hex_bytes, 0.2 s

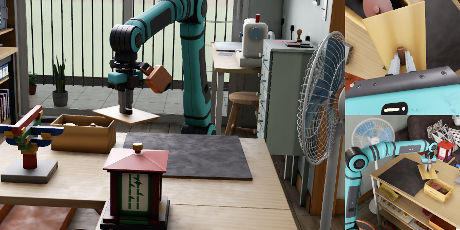R -135 464 1735, 1 100 0, 70 0 71, 16. Camera 613, 1 27 96, 100 -3 0

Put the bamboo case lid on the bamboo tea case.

98E7707FE7FC80763EEF0
